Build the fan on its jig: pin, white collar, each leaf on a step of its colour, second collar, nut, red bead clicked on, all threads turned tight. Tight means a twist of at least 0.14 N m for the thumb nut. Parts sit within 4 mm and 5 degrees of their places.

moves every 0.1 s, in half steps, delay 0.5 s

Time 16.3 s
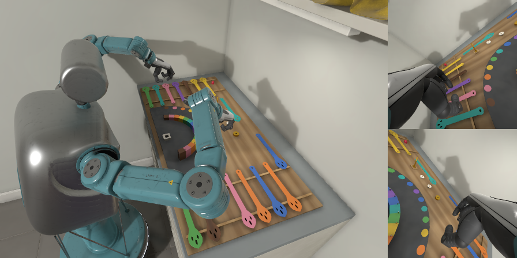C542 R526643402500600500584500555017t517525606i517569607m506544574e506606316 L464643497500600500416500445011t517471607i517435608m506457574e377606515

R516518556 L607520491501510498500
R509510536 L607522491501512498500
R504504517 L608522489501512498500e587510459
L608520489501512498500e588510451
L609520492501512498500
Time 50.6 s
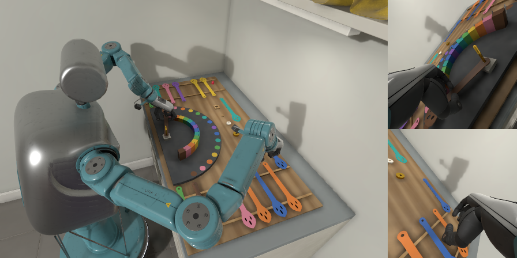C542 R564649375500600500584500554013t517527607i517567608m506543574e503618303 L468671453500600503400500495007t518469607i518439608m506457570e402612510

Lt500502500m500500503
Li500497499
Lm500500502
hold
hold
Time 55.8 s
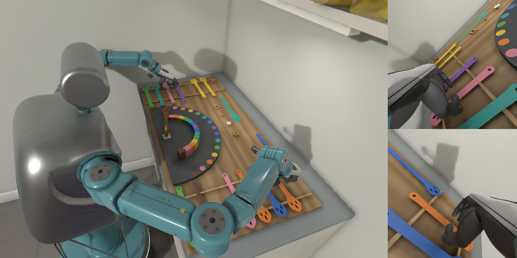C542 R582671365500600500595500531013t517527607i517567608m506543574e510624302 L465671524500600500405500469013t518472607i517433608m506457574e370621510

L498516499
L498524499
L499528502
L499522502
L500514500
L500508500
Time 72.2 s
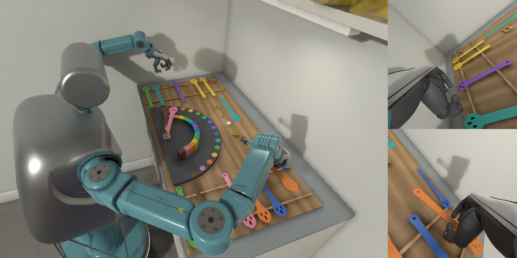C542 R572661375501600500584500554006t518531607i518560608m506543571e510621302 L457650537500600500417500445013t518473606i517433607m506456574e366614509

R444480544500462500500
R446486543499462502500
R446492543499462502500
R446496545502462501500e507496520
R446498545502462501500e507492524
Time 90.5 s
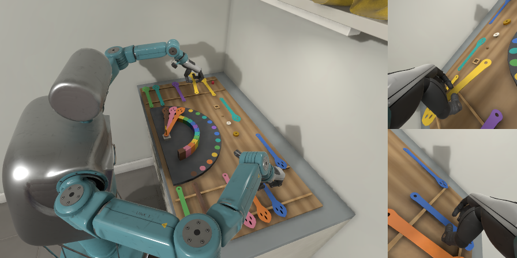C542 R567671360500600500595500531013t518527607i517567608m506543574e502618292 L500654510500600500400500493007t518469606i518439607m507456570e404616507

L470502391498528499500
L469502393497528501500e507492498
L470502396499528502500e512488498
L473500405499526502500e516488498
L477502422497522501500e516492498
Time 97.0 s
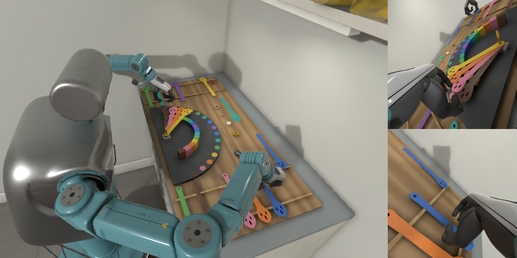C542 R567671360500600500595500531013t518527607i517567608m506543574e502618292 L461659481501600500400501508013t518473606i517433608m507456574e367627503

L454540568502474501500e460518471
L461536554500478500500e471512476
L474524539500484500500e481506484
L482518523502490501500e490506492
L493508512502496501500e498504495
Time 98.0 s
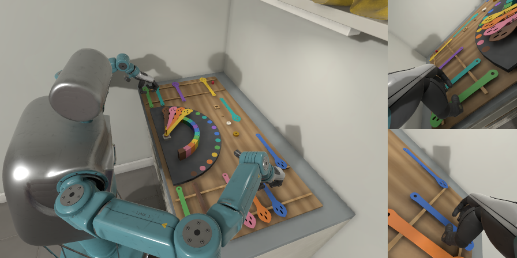C542 R567671360500600500595500531013t518527607i517567608m506543574e502618292 L437671515500600500407500463013t518473606i517433608m507456574e345637490

L498516499500504500500
L496522499500506500500
L494526498500508500500
L494524498
L496516499500504500500
hold
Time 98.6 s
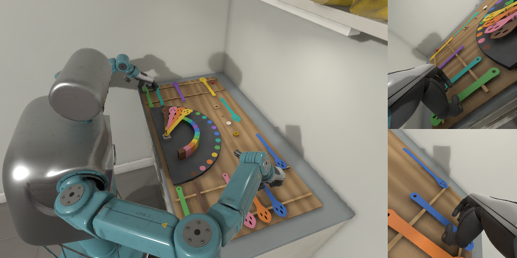C542 R567671360500600500595500531013t518527607i517567608m506543574e502618292 L437672515500600500407500463013t518473606i517433608m507456574e345637490

hold
hold
Lt500495500i501505500
hold
Li501505500
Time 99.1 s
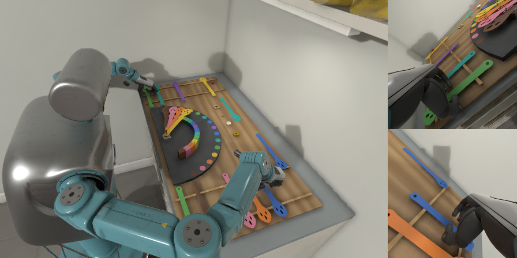C542 R567671360500600500595500531013t518527607i517567608m506543574e502618292 L436677514500600500405500468013t518473606i517433608m507456574e344638488

Li500505500
Lt500501500i499500500
Lt500502499i500501499m500500499
Lm500500498
Lt500499500i500502500m500500497
Li500502500
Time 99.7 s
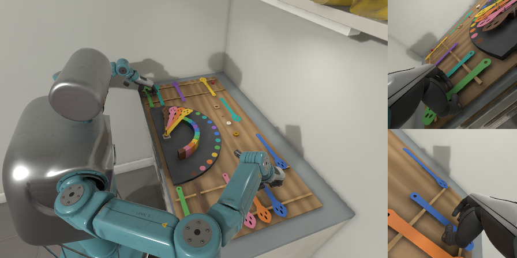C542 R567671360500600500595500531013t518527607i517567608m506543574e502618292 L436677514500600500405500468007t517469607i518439608m507456574e344638488

Lt500496501m500500502
Lt500499499m500500502
Lt500500499m500500501
L500500500i500501499m500500498
L500492500
L500480500
L503462497500502500500
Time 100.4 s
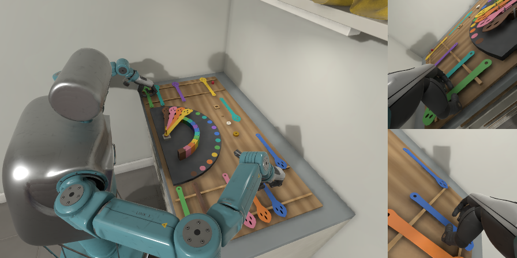C542 R567671360500600500595500531013t518527607i517567608m506543574e502618292 L436677514500600500405500468007t517469607i518439608m507457573e344638488

L506442491500504500500
L519434473500512500500
L537436450500520500500e537490532
L552442435500528500500e548488541
L557450428500530500500
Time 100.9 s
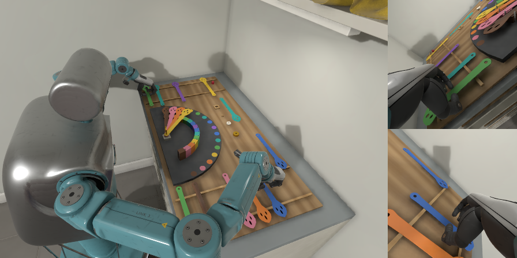C542 R567671360500600500595500531013t518527607i517567608m506543574e502618292 L436673514500600500405500469007t518470606i518439608m507457571e344637489

L558460424500532500500
L560470420499534502500
L563480417498536499500
L564492416498536499500
L563498417498536499500
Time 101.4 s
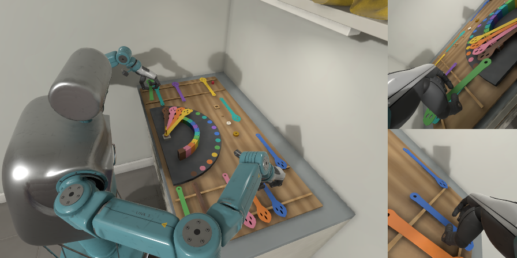C542 R567671360500600500595500531013t518527607i517567608m506543574e502618292 L446657501500600501401500488007t518470606i518439608m507457571e354633497

L563500417500536500500
L563502417500536500500
L564502416498536499500
L562502419498534499500e595468504
L559500422499532497500e593466494
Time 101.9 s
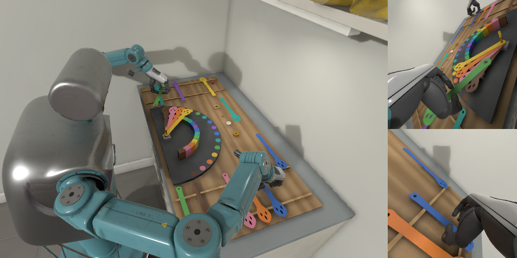C542 R567671360500600500595500531013t518527607i517567608m506543574e502618292 L462652479500600500402500520007t518470606i518439608m507457571e373624506

L552500435501528498500
L541502445500524500500
L531500461498518499500
L519500473498512499500
L510500487
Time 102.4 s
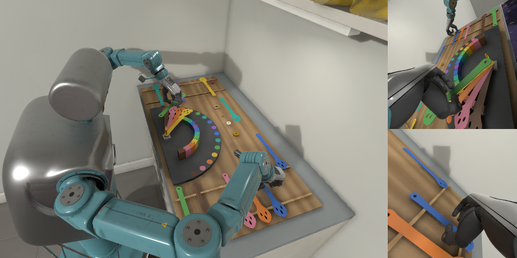C542 R567671360500600500595500531013t518527607i517567608m506543574e502618292 L477653459499600500412499548007t518470606i518439608m507457571e394618508

hold
hold
hold
hold
hold
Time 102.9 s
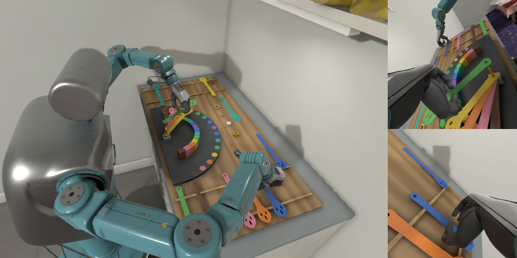C542 R567671360500600500595500531013t518527607i517567608m506543574e502618292 L486653447499600500422500562007t518470606i518439608m507457571e410614505

hold
L500506500501500498500
L500510500
L499516502503502499500
L499520502503502499500
L498518499503500499500
L498512499503500499500
L500506500
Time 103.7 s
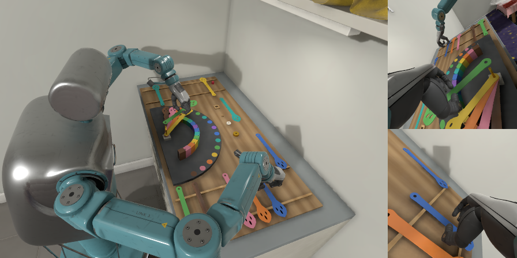C542 R567671360500600500595500531013t518527607i517567608m506543574e502618292 L486654447501600500422501562007t518470606i518439608m507457571e411614505

L502506501
L500508500
L500510500
hold
hold
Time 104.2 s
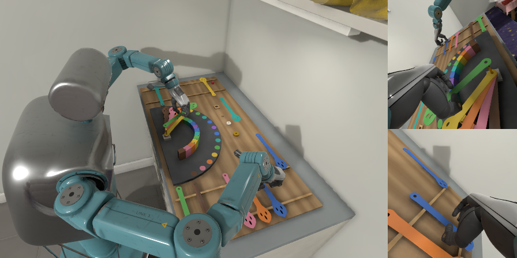C542 R567671360500600500595500531013t518527607i517567608m506543574e502618292 L486657447501600502422500563007t518470606i518439608m507457571e410615506

hold
hold
hold
L500508500
L500516500
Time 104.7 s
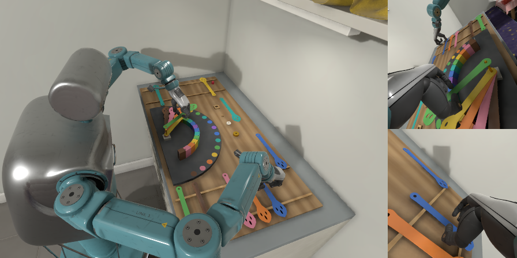C542 R567671360500600500595500531013t518527607i517567608m506543574e502618292 L486659447502600502422500563007t518470606i518439608m507457571e410616506

L500528500
L500534500
L498534499
L498528499
L500520500
L500512500
hold
L500502500m500500499
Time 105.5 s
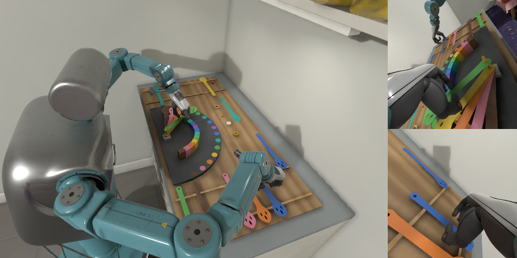C542 R567671360500600500595500531013t518527607i517567608m506543574e502618292 L486665447501600502422500563007t518470606i518439608m507457571e410619506

Lm500500499
Lt500501500i500499500m500500501
Lt500502500i500498500m500500501
Lt500503500i500497500
Li499495500m500500501
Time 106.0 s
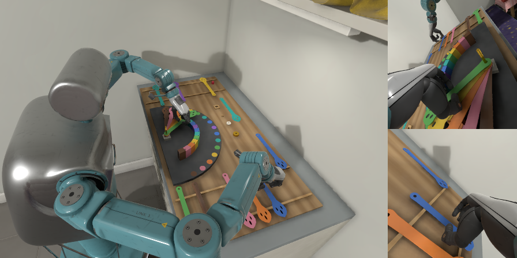C542 R567671360500600500595500531013t518527607i517567608m506543574e502618292 L486669447502600502422500563007t518470606i518439608m507457571e410620506

Lm500500502
hold
hold
Lm499500501
hold
hold
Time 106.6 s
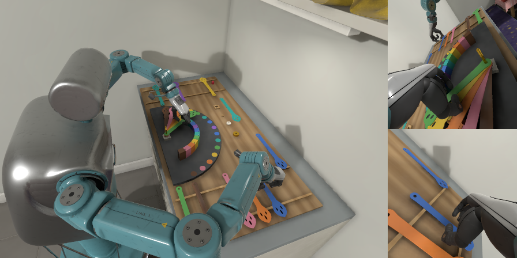C542 R567671360500600500595500531013t518527607i517567608m506543574e502618292 L486669447502600502422500563012t517472606i518435608m507457572e410620506

L500488500
L499474502e496484500
L495458513500494500500
L486450531500488500500
L471464557499476502500
L459486581499468502500
L453500591498464499500
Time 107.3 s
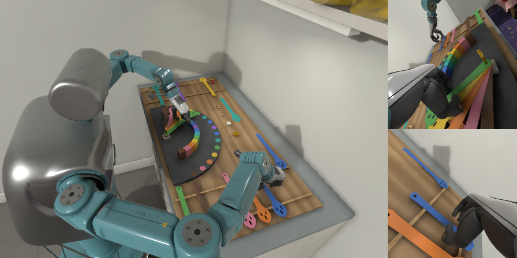C542 R567671360500600500595500531013t518527607i517567608m506543574e502618292 L486668447502600502422500563013t518473606i517434608m506457574e410620506

L452500595500462500500
L452500593499462502500
L452500593499462502500
L452502593500462500500
L454500594500462500500
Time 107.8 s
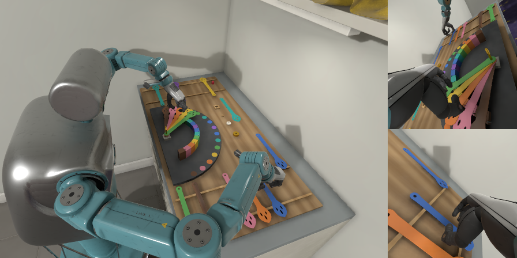C542 R567671360500600500595500531013t518527607i517567608m506543574e502618292 L478660464501600501410500544013t518473606i517434608m506457574e393620508

L453504596499462502500
L452512593499464502500e445522480
L454526589500464500500e452522481
L457538586500464500500e456520480
L462540575500470500500e465512484
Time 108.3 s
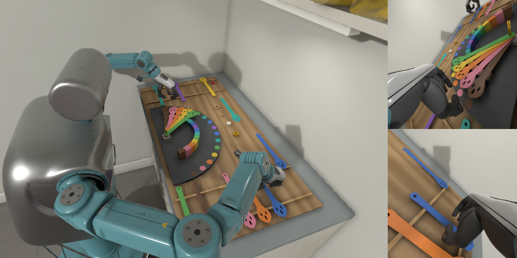C542 R567671360500600500595500531013t518527607i517567608m506543574e502618292 L466660489501600501400501510013t518473606i517434608m506457574e372625505

L469538563502476501500e475508488
L478526545502482501500e484506491
L484518528500488500500
L494508515
L499502504
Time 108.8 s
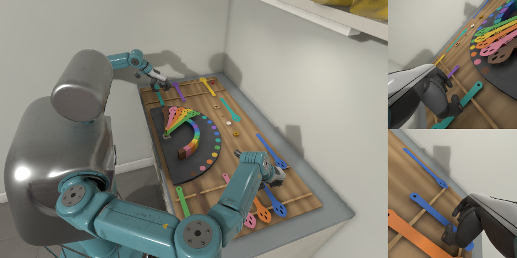C542 R567671360500600500595500531013t518527607i517567608m506543574e502618292 L454667512500600499403500478013t518473606i517434608m506457574e359630500

hold
hold
hold
L500508500
L500516500
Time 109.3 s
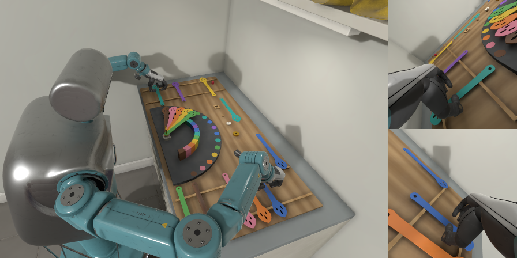C542 R567671360500600500595500531013t518527607i517567608m506543574e502618292 L450671519500600500405500469013t518473606i517434608m506457574e357631499

L500524500
L501526498
L500522500
L500514500
L500508500
hold
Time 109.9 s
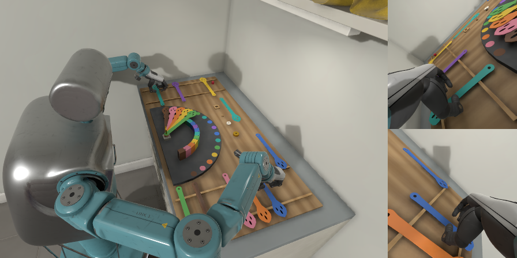C542 R567671360500600500595500531013t518527607i517567608m506543574e502618292 L450673519500600500405500469013t518473606i517434608m506457574e356631498

hold
Lt500498500i500503500
Lt500495500i501505500
hold
Li501505500
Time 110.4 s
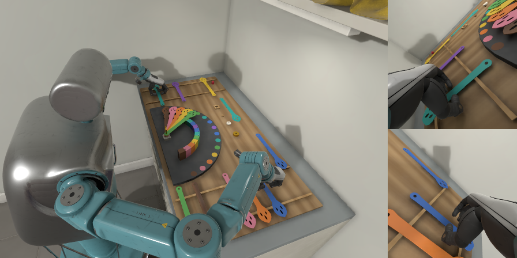C542 R567671360500600500595500531013t518527607i517567608m506543574e502618292 L450677519500600500405500469013t518473606i517434608m506457574e356631498

Li500505500
Lt500502500i500501499
Lm500500499
Lm500500498
Lt500498500i500502500m500500497
hold
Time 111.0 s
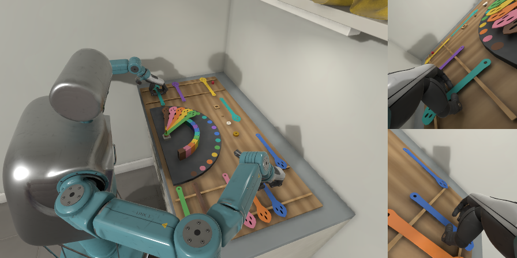C542 R567671360500600500595500531013t518527607i517567608m506543574e502618292 L450677519500600500405500469007t518469606i518438608m506457574e356631498

Lt500496500i500504501m500500502
L500498500t500499499i500501499m500500502
L500490500m500500501
L500476500m500499499
L501456496500502500500m500500498
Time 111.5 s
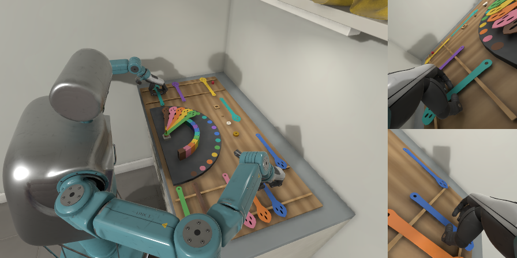C542 R567671360500600500595500531013t518527607i517567608m506543574e502618292 L450677519500600500405500469007t517470606i518440607m506457571e356631498

L507440488500506500500
L521434463500516500500
L533436440500526500500
L540444426500534500500
L543454420500536500500
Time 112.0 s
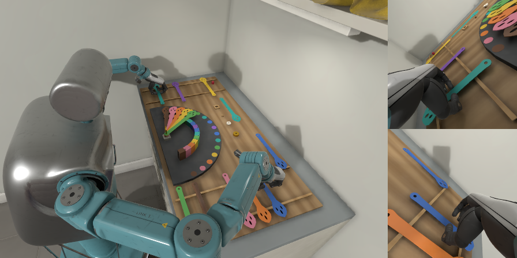C542 R567671360500600500595500531013t518527607i517567608m506543574e502618292 L450675519500600500405500469007t518469606i518439607m506457572e356631498

L543464420500536500500
L543472420500538500500
L543482420499538502500
L543492418497536501500
L543498418498536499500
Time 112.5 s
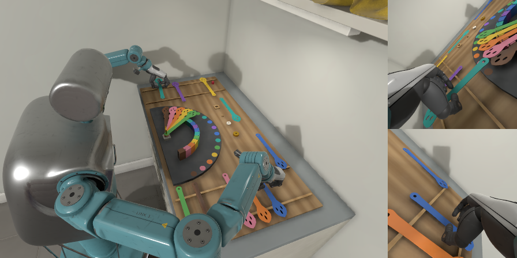C542 R567671360500600500595500531013t518527607i517567608m506543574e502618292 L458658505500600500401500489007t518469606i518439607m506457571e365627503

L543500420498536499500e563478510
L543500420500536500500e566474507
L543500420500536500500e571474505
L544504421500536500500e575478500
L544502421498536499500
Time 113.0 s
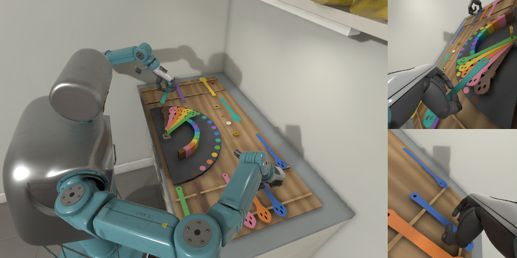C542 R567671360500600500595500531013t518527607i517567608m506543574e502618292 L469652483499600500403499523007t518469606i518439607m506457571e380623507

L540500421499536497500
L538500427499534497500
L533502440500528500500
L526502452500522500500
L518500466498514499500
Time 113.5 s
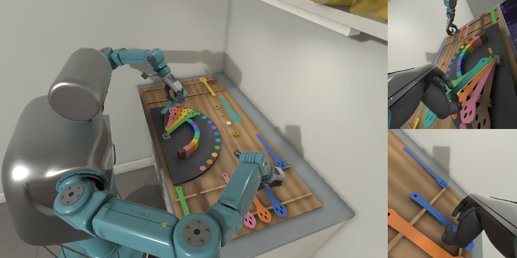C542 R567671360500600500595500531013t518527607i517567608m506543574e502618292 L480653462499600501416499554006t518469606i518439607m506457571e400616507

L511500478498508499500e520494493
L506500491e508494497
L501498498500502500500e503498499
L500500500e497498501
hold
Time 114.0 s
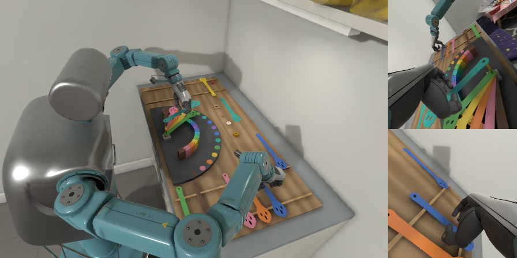C542 R567671360500600500595500531013t518527607i517567608m506543574e502618292 L489653445500600500433500574006t518469606i518439607m506457571e416615504

L500500500
hold
hold
L500504500501502498500
L500510500503504497500
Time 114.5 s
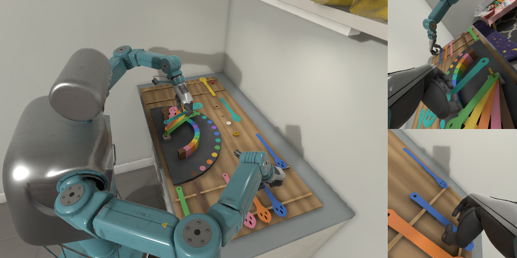C542 R567671360500600500595500531013t518527607i517567608m506543574e502618292 L490653443500600500435500576006t518469606i518439607m506457571e417614503

L497516501503504497500
L498518499503506497500
L498516499
L498512499501504498500
L500508500
L500506500
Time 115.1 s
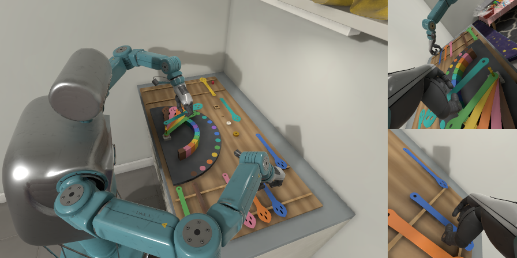C542 R567671360500600500595500531013t518527607i517567608m506543574e502618292 L490654443501600501436500577006t518469606i518439607m506457571e417614503

L500508500
L500510500
hold
L500502500
hold
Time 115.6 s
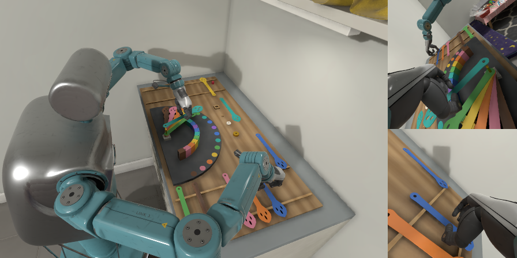C542 R567671360500600500595500531013t518527607i517567608m506543574e502618292 L490658443503600502439500579006t518469606i518439607m506457571e417616504

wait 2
L500506500
L500516500
L500526500
L500532500
L500532500
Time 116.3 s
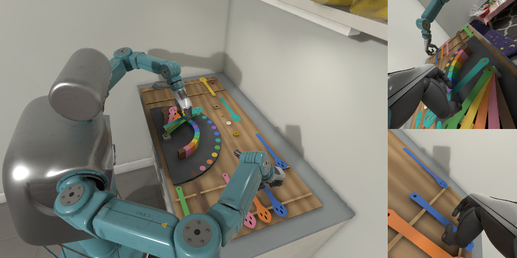C542 R567671360500600500595500531013t518527607i517567608m506543574e502618292 L490659443503600502439500579006t518469606i518439607m506457571e417616504

L500526500
L500520500
L500512500
L500506500
hold
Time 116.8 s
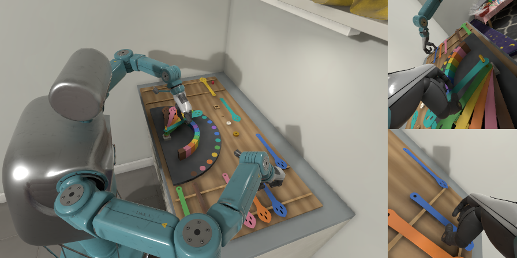C542 R567671360500600500595500531013t518527607i517567608m506543574e502618292 L490665443503600502439500579006t518469606i518439607m506457571e417618504

Li500501500
Lt500501500i500499500
Lt500502500i500498500
Lt500503501i500497500
Lt500503500i500496500m500500501
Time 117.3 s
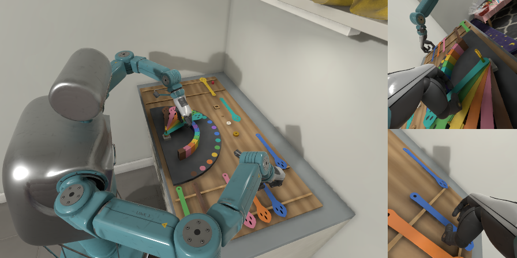C542 R567671360500600500595500531013t518527607i517567608m506543574e502618292 L490669443503600502439500579006t518469606i518439607m506457571e417620504

Li499496500m500500502
Lt500501500m500500503
hold
hold
R502508501 L500488500
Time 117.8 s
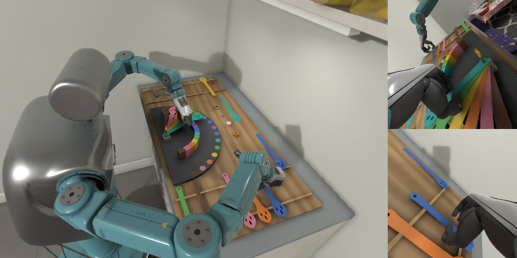C542 R567671360500600500595500531013t518527607i517567608m506543574e502618292 L490669443503600502439500579011t518472606i518436607m506457571e417620504

R501516503 L499476502
R500524504 L499460513500494500500
R502526505500498500500 L498454527499488502500e481478503
R503522503 L495468552499478502500
R501516503t500503500i501496500 L490486574499470502500
Rt500505500i501494500 L488498585500466500500
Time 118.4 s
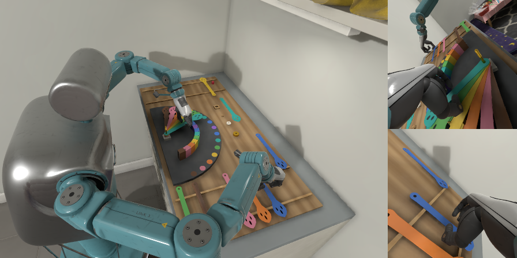C542 R567672361500600500595500531013t518527607i517567608m506543574e502618293 L490667443503600502439500579013t518473606i517433608m506457574e417619504

L488500585500464500500
Rt500503500i500494500 L489502586500464500500
Rt500499499i500499499 L489502586499464502500
Ri500498498m500500499 L489500586499464502500
Rm500500498 L490500584500464500500
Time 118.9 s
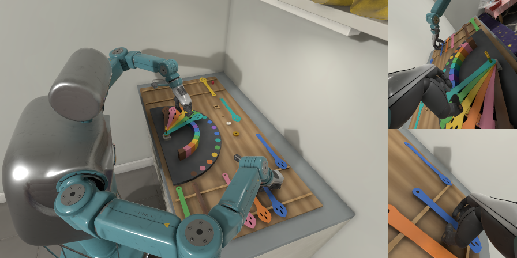C542 R567678361500600500595500532011t518528607i518565608m506543574e503621294 L488659456502600502426500567013t518473606i517433608m506457574e406618507

Rt500501500i500498500m500500497 L490500584500464500500
Ri500498500 L489500586500464500500
L489504586500464500500
Rm500500499 L489510586500464500500
L489520586500464500500
